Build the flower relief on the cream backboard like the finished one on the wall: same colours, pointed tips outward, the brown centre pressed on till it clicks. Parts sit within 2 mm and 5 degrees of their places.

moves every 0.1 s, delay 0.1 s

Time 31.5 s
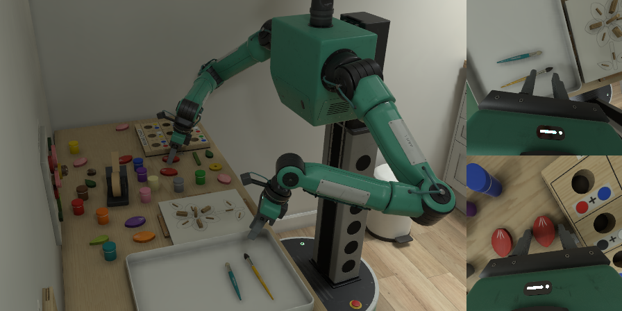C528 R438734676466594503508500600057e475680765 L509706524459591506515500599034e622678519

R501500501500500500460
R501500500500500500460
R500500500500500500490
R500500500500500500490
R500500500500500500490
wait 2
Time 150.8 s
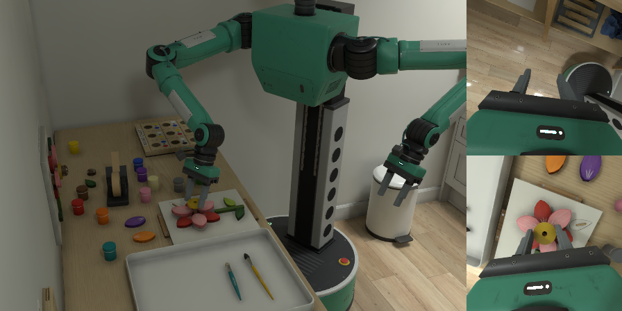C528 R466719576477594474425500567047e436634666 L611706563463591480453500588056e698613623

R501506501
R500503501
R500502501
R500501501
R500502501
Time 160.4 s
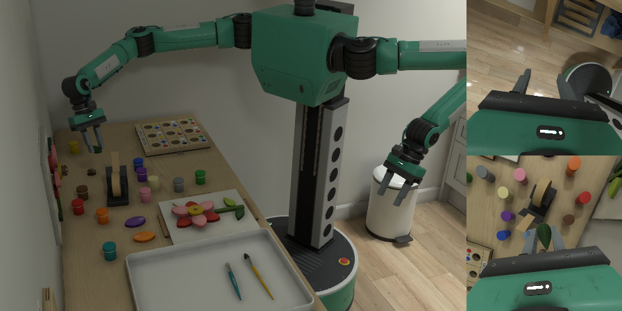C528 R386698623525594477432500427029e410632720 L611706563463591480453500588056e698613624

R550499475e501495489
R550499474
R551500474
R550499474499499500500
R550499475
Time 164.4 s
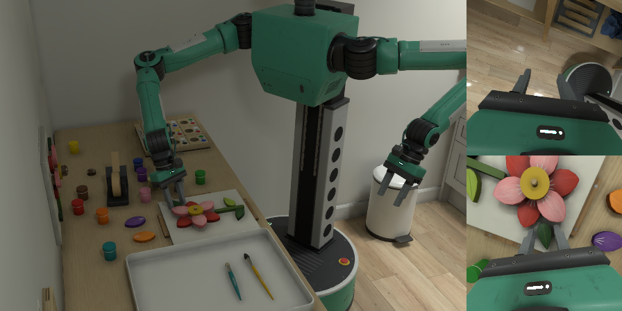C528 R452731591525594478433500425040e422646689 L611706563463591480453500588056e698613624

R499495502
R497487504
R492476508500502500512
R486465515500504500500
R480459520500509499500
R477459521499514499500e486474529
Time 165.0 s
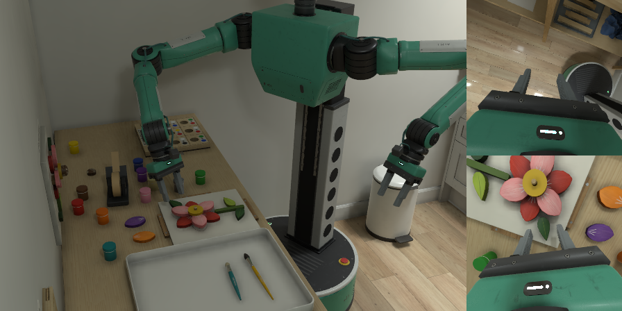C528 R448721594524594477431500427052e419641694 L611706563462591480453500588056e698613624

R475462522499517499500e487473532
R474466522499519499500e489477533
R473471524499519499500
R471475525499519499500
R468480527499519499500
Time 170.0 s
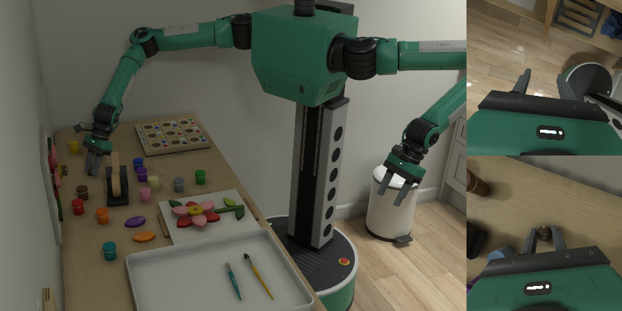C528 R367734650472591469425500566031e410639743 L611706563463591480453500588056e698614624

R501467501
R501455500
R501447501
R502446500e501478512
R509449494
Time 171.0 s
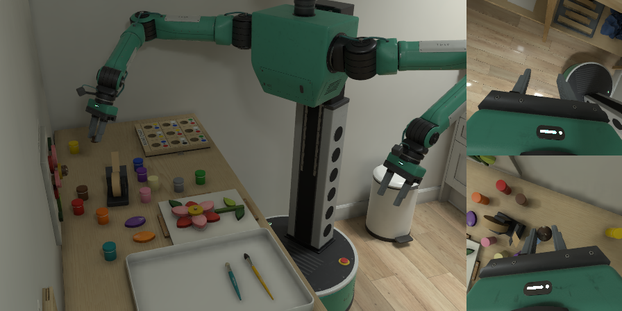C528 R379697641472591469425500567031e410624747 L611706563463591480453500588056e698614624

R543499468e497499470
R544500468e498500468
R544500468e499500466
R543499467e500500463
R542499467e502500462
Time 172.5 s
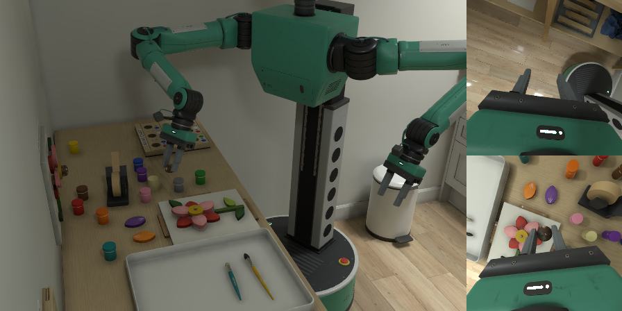C528 R449696589472591468426500567031e421624685 L611706563463591480453500588056e698613624

R538514472
R527529480
R515540489
R505539497
R502530501
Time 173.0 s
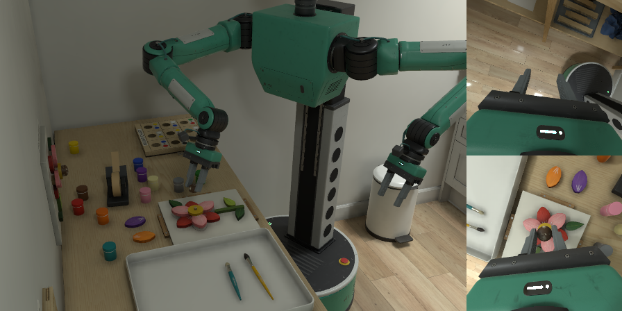C528 R466708576472591469426500567031e433633669 L611706563462591480453500588056e698613624

R500519502
R500510501
R500503501
hold
hold
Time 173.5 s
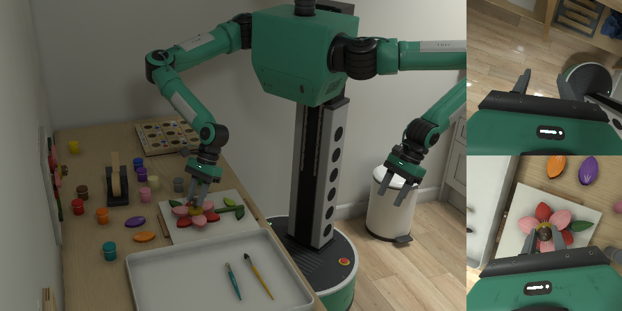C528 R466718576472590468425500567031e435639668 L611706563463591480453500588056e698613624

hold
R500499501
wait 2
R500502501501500500500e503498496
R499506501
R499505501501501500500
R500504501
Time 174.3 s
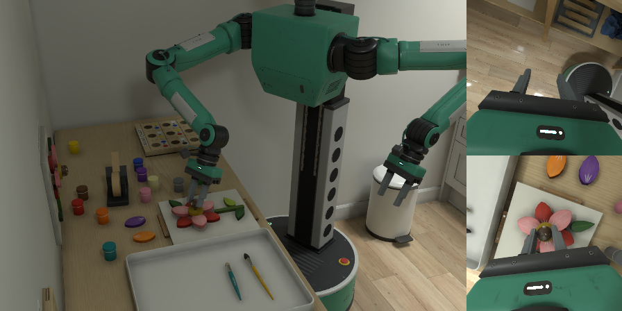C528 R466719576472591469425500567031e435639668 L611706563463591480453500588056e698613624

R500503501
R500504502
R500503502
R500504501
hold
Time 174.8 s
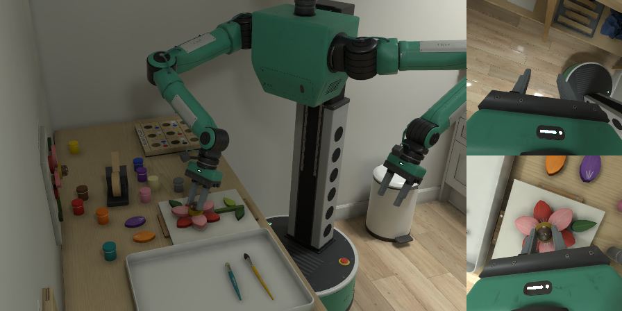C528 R466722576471591470426499567031e436640667 L611706563462591480453500588056e698613624

hold
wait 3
R500500501500500500511
hold
hold
hold
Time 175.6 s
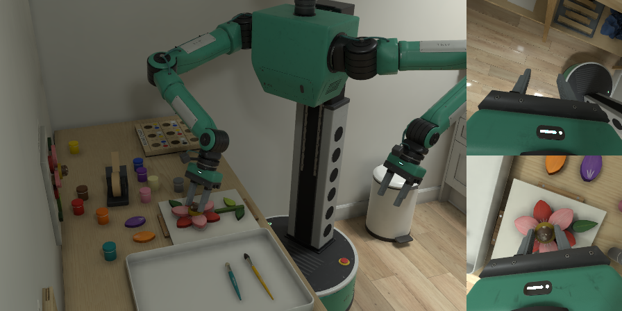C528 R466723576471591470426499567042e436641667 L611706563463591480453500588056e698613624

R500495502
R499490501
R499487500
R499486500
R499489501
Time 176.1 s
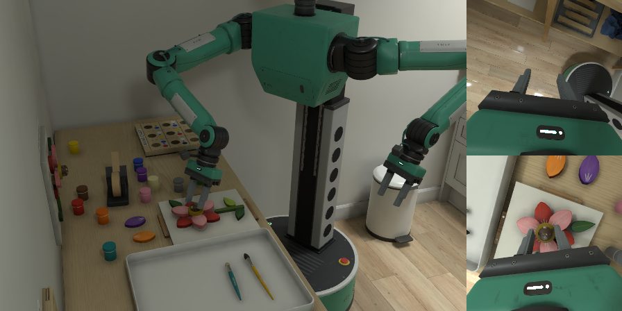C528 R466719576471591470426499567042e436639667 L611706563463591480453500588056e698613624

hold
hold
R500499501500500500460
R500499501500500500460
R500499501500500500461
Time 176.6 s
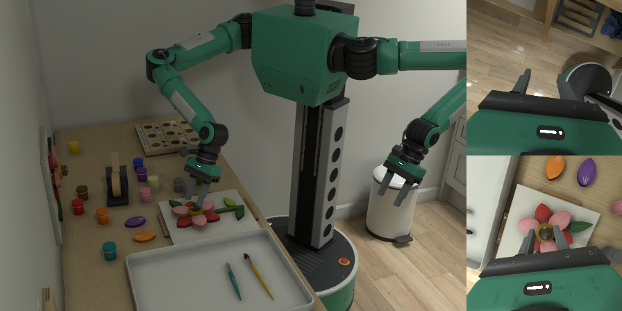C528 R466717576471591470426499567028e435638667 L611706563463591480453500588056e698613624

hold
hold
R500501501
R500504501
R500505502
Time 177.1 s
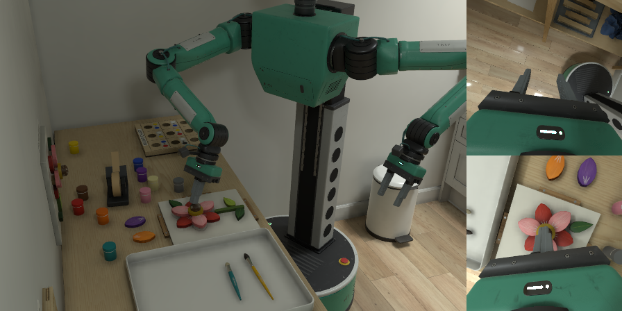C528 R466718575471591470426499567000e435638667 L611706563463591480453500588056e698613624

R500504502
R500505502
R500507502
R500509502
R500511502
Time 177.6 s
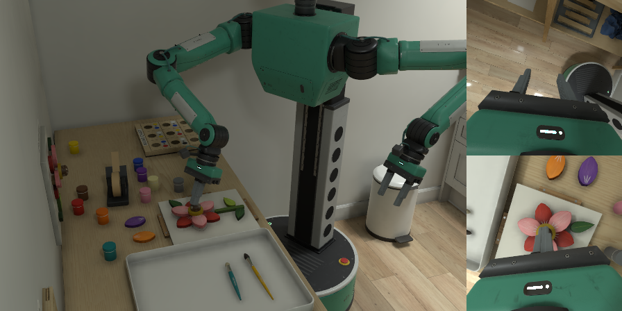C528 R466719575471591469426499567000e436639667 L611706563462591480453500588056e698613624

hold
hold
R500506502
R500502502
R500499502
R500495502500500500540
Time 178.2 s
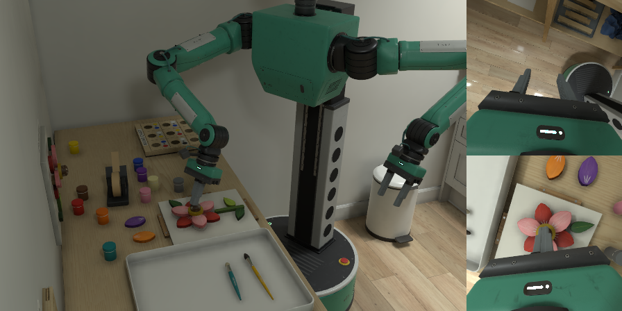C528 R466719575471591470426499567000e436639667 L611706563463591480453500588056e698613623

R500495502500500500540
R500496502500500500540
R500498502500500500521
R500499501
hold
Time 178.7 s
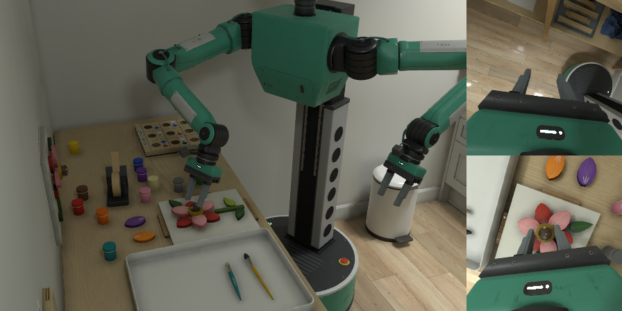C528 R466718576471591470426499567042e435638667 L611706563462591480453500588056e698613624

hold
R501503502
R501508502
R500510502
R500509502
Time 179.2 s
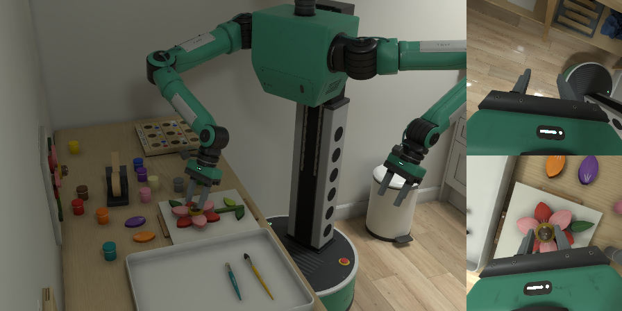C528 R466720576471591470426498567042e436639667 L611706563463591480453500588056e698613624

R500505502
hold
hold
R500499502499500500460
R500499501499500500460
R500500501500500500462
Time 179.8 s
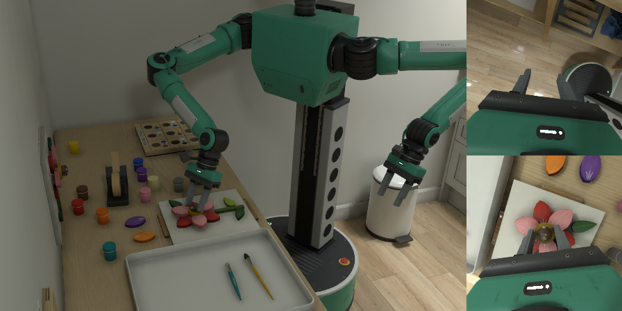C528 R466722576471591470426499567039e436641667 L611706563462591480453500588056e698613624

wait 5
R500498501
hold
R500497501
hold
hold
hold
hold
R500499502
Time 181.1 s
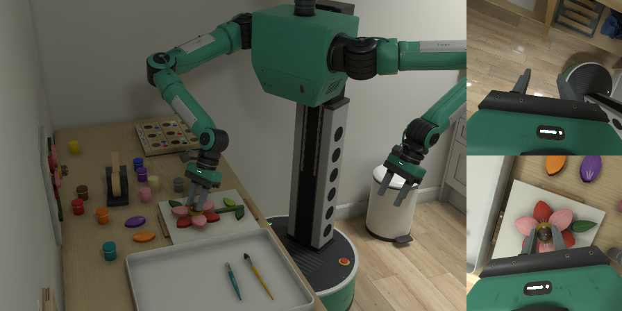C528 R466722576471591470426499567031e436641667 L611706563463591480453500588056e698613624

hold
hold
hold
R500499502500500500511
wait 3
R501496501
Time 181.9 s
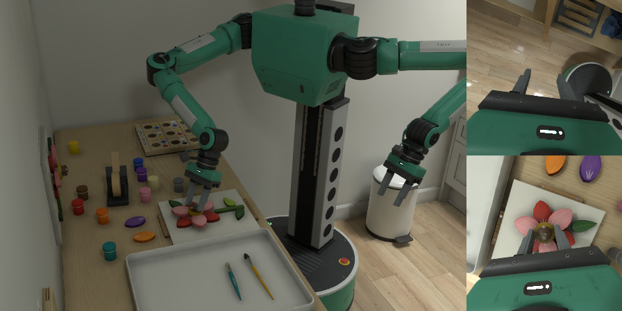C528 R466722576472591470426499567042e436641668 L611706563463591480453500588056e698613624

R502489503
R506479508500500500528
R513469515
R520463521
R524462525
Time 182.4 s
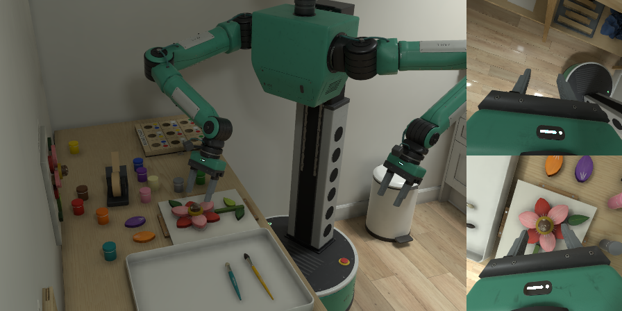C528 R470712580472591469426499567070e434637669 L611706563463591480453500588056e698613624

R524461527e494477505
R520460527e494476506
R510464524e493479507
R495475514e492485511
R486486505
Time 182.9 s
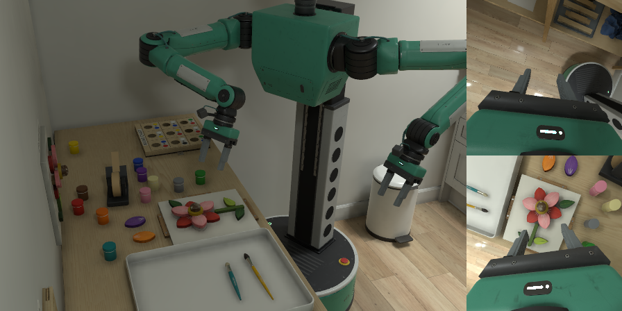C528 R478693593471591469426499567070e430625673 L611706563462591480453500588056e698613624

R486493501
R492498500
hold
hold
hold
hold
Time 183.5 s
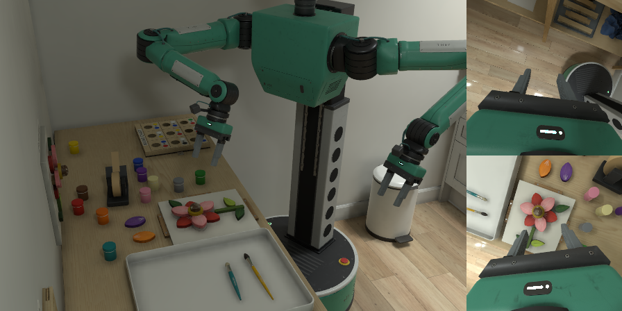C528 R473691592472591470426499567070e427623676 L611706563462591480453500588056e698613624

hold
hold
R499499502
hold
hold
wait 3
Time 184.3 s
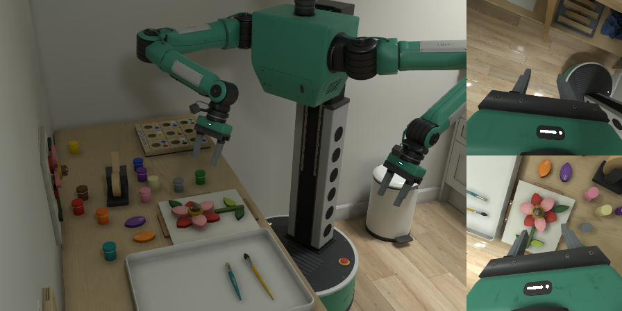C528 R473691593472591470426499567070e427623676 L611706563463591480453500588056e698613624

hold
hold
hold
hold
hold
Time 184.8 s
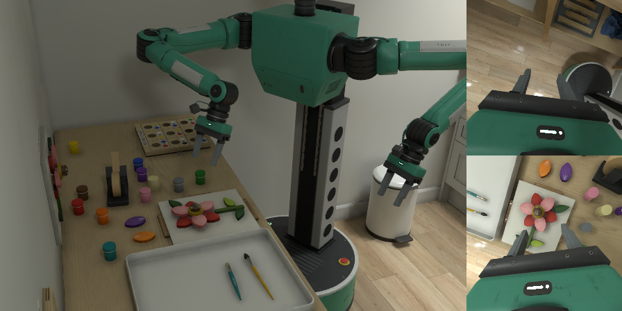C528 R473691593472591470426499567070e427623676 L611706563463591480453500588056e698613624

done
